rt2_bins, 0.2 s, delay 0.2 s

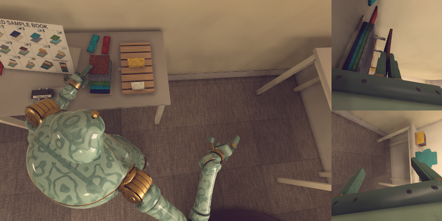R 478 -488 204, 82 -21 -53, 46 -30 84, 110. L 393 390 77, 100 6 1, -1 0 100, 6. Base. Camera 166 -213 1102, 27 8 -96, 59 -80 10

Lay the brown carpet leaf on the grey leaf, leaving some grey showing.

0 128 128 128 128 128 128 0 128 128 125 128 130 128 254 128 128 128
